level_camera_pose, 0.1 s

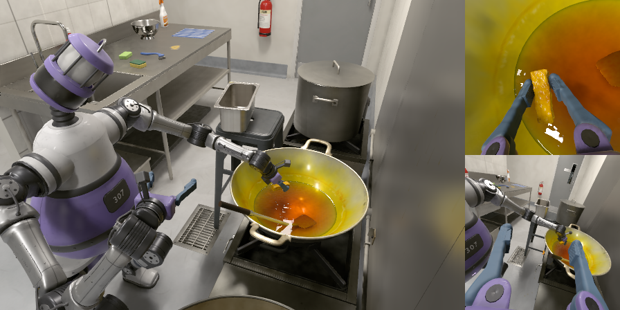R -164 517 620, 19 13 97, 98 5 -20, 100. L 212 912 1058, 54 81 23, 40 0 -92, 26. Camera 1172, -1 57 82, 100 1 0
R459629405519513597598505480100 L553728514554581523540500408026

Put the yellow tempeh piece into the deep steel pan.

L553717516554581523539500408024
